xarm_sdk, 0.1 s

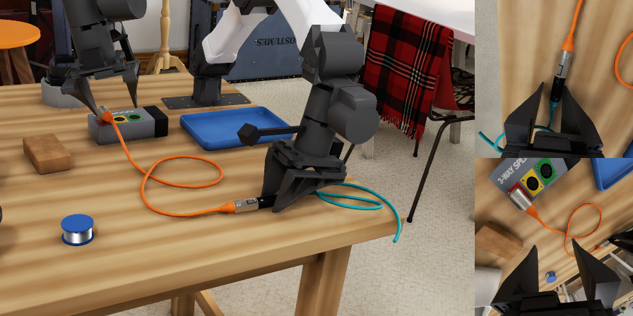R 304 39 107, 17 21 -96, 27 93 25, 64. L 519 239 16, 2 -19 -98, -100 -3 -1, 37. Camera 1212 -160 484, -81 39 -45, 39 92 9
right.set_servo_cartesian([304.0, 38.8, 106.8, 165.2, 5.4, 162.1])
right.set_gripper_position(726)
left.set_servo_cartesian([518.9, 239.0, 16.1, -179.3, -11.0, -88.2])
left.set_gripper_position(419)

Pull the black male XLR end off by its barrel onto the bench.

right.set_servo_cartesian([321.1, 56.4, 108.5, 156.1, 6.6, 152.9])
right.set_gripper_position(692)
left.set_servo_cartesian([519.0, 238.8, 13.2, -179.3, -11.0, -88.2])
